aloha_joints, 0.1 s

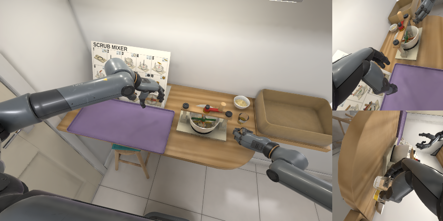R joints 16 66 -61 98 57 13 -71, 559 -267 44, 85 -2 -52, 3 100 1, 39, tips 17 18 124, 26 73 125, 6 74 125, -14 43 56. L joints 34 64 -49 112 65 -48 4, 561 166 170, -2 0 -100, -68 73 1, 62, tips 16 -7 123, 27 -86 125, 6 -86 125, -13 -40 66. Torso joints 803. Base. Head 11 53. Camera 123 15 710, 59 12 -80, 20 -98 0
[0.600, 1.109, -0.860, 1.957, 1.132, -0.844, 0.070, 0.65, 0.016, -0.007, 0.123, 0.027, -0.086, 0.125, 0.006, -0.086, 0.125, -0.013, -0.040, 0.066, 0.274, 1.159, -1.073, 1.714, 0.992, 0.220, -1.247, 0.41, 0.017, 0.018, 0.124, 0.026, 0.073, 0.125, 0.006, 0.074, 0.125, -0.014, 0.043, 0.056, 0.803, 0.000, 0.000, 0.000, 0.200, 0.920]

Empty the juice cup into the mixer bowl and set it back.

[0.600, 1.109, -0.860, 1.957, 1.132, -0.844, 0.070, 0.65, 0.016, -0.007, 0.123, 0.027, -0.086, 0.125, 0.006, -0.086, 0.125, -0.013, -0.041, 0.066, 0.277, 1.153, -1.083, 1.701, 0.987, 0.229, -1.245, 0.25, 0.018, 0.031, 0.122, 0.025, 0.066, 0.124, 0.006, 0.068, 0.123, -0.013, 0.043, 0.056, 0.803, 0.000, 0.000, 0.000, 0.197, 0.919]
